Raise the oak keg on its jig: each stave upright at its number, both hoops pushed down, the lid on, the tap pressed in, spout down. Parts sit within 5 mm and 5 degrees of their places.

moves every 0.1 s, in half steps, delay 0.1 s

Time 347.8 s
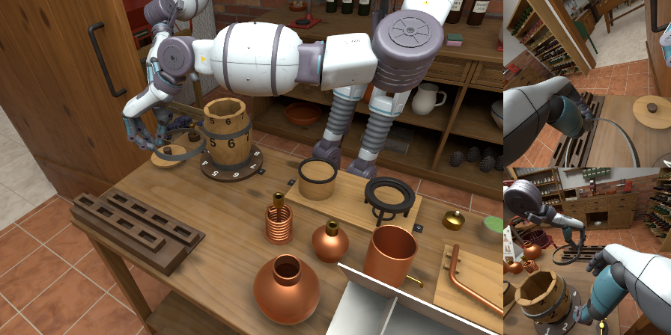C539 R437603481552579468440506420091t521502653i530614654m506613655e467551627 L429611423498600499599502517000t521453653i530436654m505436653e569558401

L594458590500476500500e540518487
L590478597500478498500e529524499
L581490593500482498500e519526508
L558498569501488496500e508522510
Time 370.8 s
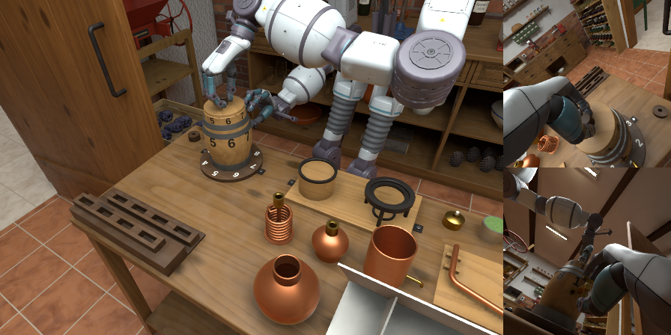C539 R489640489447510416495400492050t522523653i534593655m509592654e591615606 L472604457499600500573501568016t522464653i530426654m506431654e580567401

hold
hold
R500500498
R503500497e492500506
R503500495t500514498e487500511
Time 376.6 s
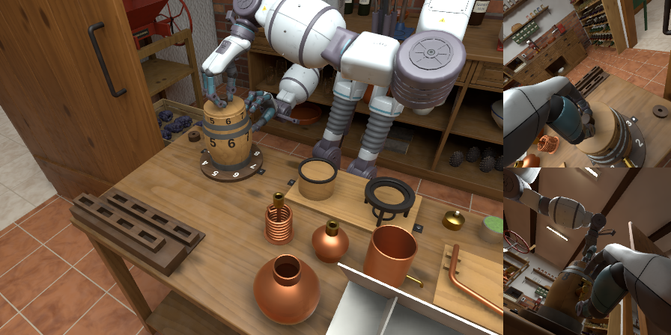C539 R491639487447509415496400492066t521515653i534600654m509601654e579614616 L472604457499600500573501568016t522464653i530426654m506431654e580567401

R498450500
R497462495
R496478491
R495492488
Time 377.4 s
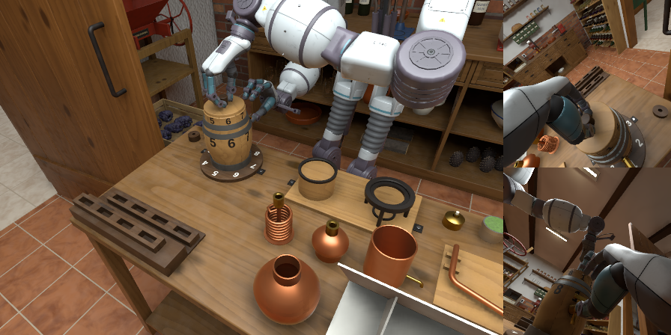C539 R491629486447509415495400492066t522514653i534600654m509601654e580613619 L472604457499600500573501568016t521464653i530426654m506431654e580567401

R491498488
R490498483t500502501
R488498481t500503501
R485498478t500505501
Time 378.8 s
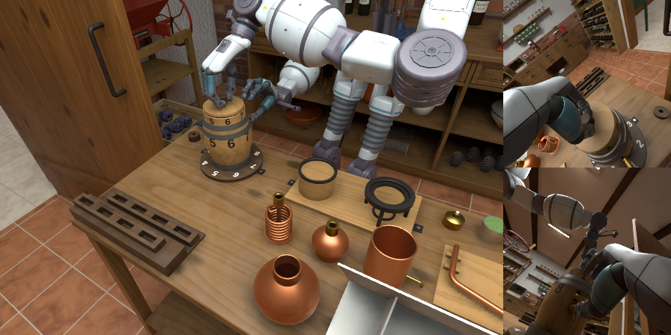C539 R491629485448514416493401488067t521513654i534600654m509601654e580612620 L472603456498600499573502568016t521463652i530424655m506430655e580567400

R497500495t501508500
R497498495
hold
R495496495492502500500t501504500
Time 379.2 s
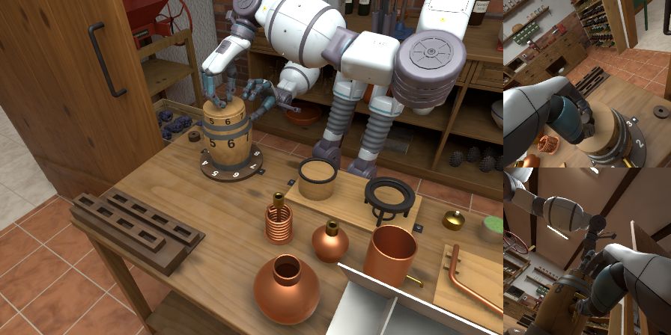C539 R491629485448512416494401490062t521518653i534600654m509601654e580612620 L472604456499600500573501568016t521463652i530425655m506430655e580567400

R493496494491502496500
R493496494491500494500t502504499 Lt502488497i499513496m501505498
R493498496491500494500
R493498494t502504500
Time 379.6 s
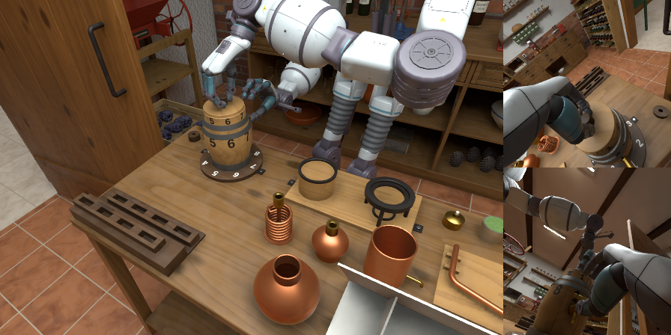C539 R491629486448511415491401493064t521516653i534600654m509601654e581612619 L472604456499600500573501568016t521463652i530425655m506430655e580567400

R495498495
hold
Rt502504500
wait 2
R502500500499500506500 L500498500
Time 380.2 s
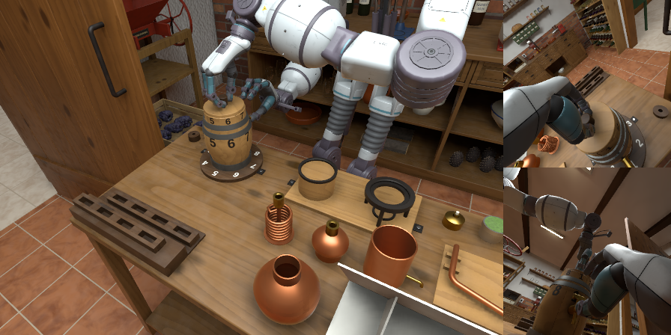C539 R490629486448511415489401494065t521516653i534600654m509601654e581613619 L472604457499600500573501568016t521463653i530425655m506430655e580567400

R510502511502500509500t501503500 Lt502491498i499509497m500503499
R520510527504500509500 Lt500497499i500503499m500501500
R532514547503500507500t499498500 Lt499500500i500499500m500499500
R544522568501500504500t499497500
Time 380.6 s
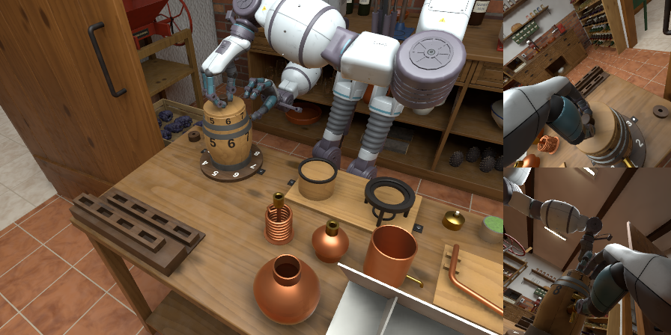C539 R493630489447510416494400492062t523519653i534600654m509601654e582611621 L472604456499600500573501568017t521465653i530425655m506430655e580567400

R549526577t499497500 Lt500500499i500499500m500498500
R542522565 Li500499500
R527514543 Lt500503500i500497500m500497500
R511506521 Lt500507500i500491499m500491499
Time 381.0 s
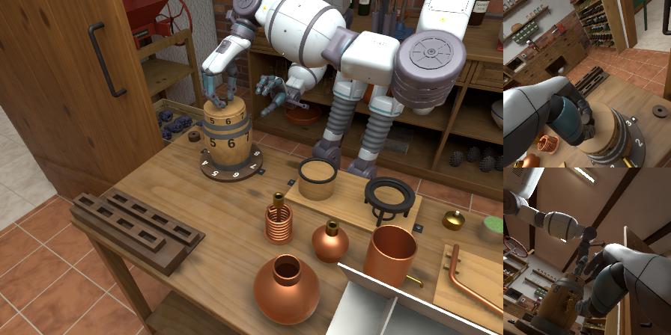C539 R502634503447510416495400492065t522516653i534600654m509601654e588605631 L472604457499600500573501568021t521466652i530423655m506428655e580567400

Lt500509501i500491500m500485499
Lt500505501i500494500m500488500
L500498500t500501500m500494500
L500486500t500498500m500499500
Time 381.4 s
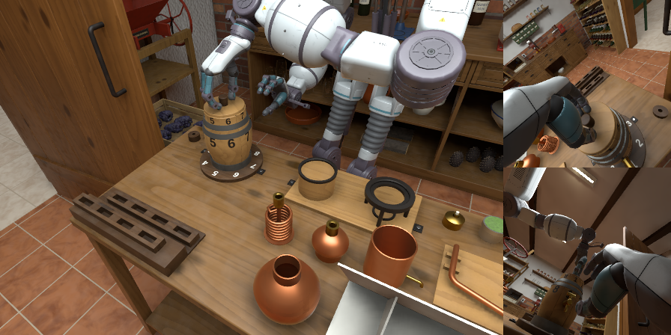C539 R503635505447509416495400492065t522516653i534600654m509601654e589604632 L472604456499600500573501568040t521474653i530414655m506413654e580567400

L502472499500502500500t501500500i500498500m500498500
L508456492500512500500t500504500i500495500m500495500
L519452480500526500500t500508500i500492500m500492500
L533466467500546500500t500510500i500490500m500490500
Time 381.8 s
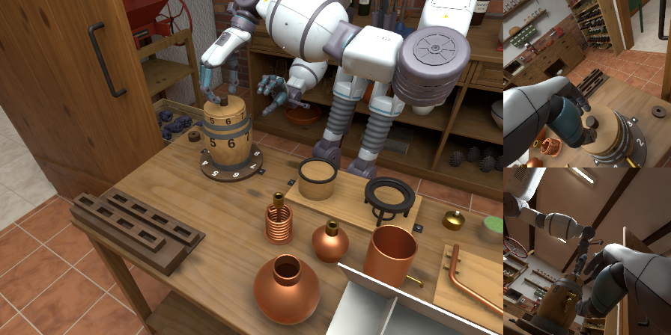C539 R503635505447509416495400492065t522516653i534600654m509601654e589604632 L473597456499600500577501564045t521475653i530410655m506410654e580565399

L544488455500560500500t500511500i500489500m500489500e596454432
L549502450502566500500i500492500m500492500e611450432
L549502450502568500500
L548504452502568500500
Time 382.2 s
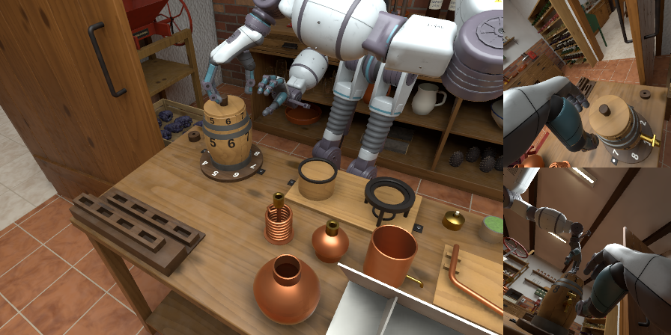C539 R503635505447509415495400492065t522516653i534600654m509601654e589604632 L481595447499600499596501527068t521486653i530398655m506398654e597556386

L546506451502566500500
L546506453502564499500
L541504456502560499500
L531504466502544500500
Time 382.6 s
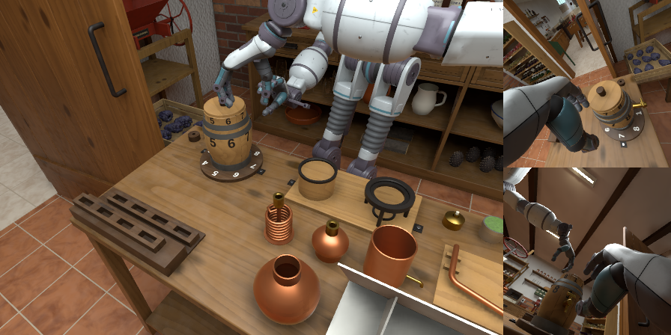C539 R503635505447509415495400492065t522516653i534600654m509601654e589604632 L491596438500600499598500480070t521487653i530397655m506397654e616546378

L520502478502528500500
L509502490502514499500
L503500497
hold
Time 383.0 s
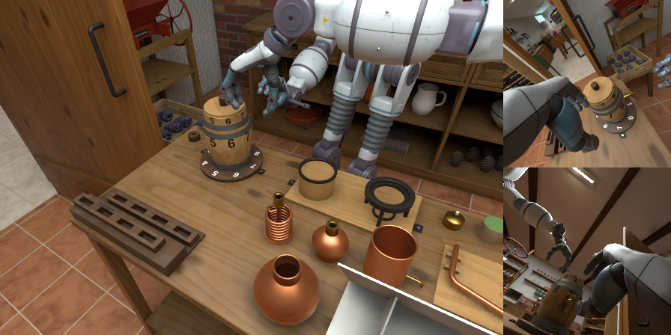C539 R503635505447509416495400492065t522516653i534600654m509601654e589604632 L495596434500600500593500462070t521487653i530397655m506397654e622541376

L500500498500500500500
hold
hold
hold
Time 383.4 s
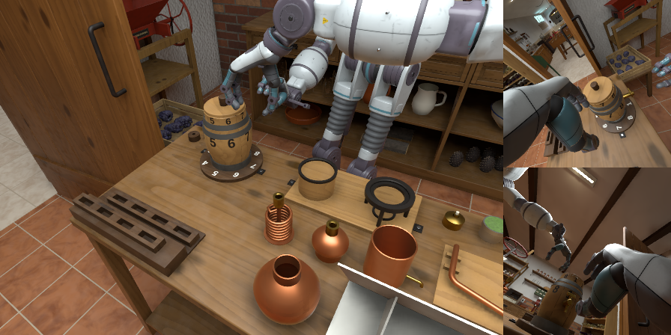C539 R503635505447509416495400492065t522516653i534600654m509601654e589604632 L495596434500600500593500462070t521487653i530397655m506397654e623541376

hold
hold
hold
hold
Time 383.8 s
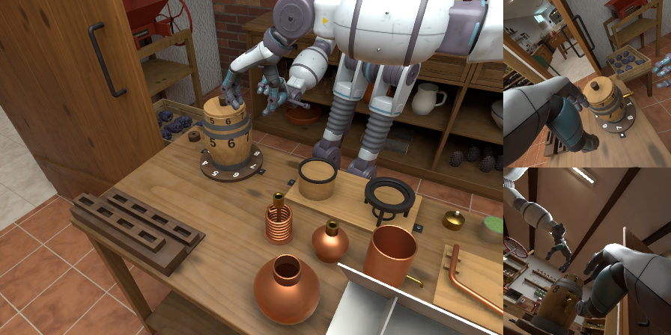C539 R503635505447509416495400492065t522516653i534600654m509601654e589604632 L495596434500600500593500462070t521487653i530397655m506397654e623541376

hold
hold
hold
hold
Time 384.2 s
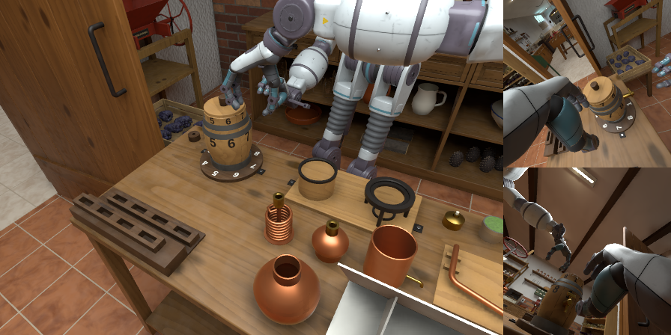C539 R503635505447509416495400492065t522516653i534600654m509601654e589604632 L495596434500600500593500462070t521487653i530397655m506397654e623541376

done
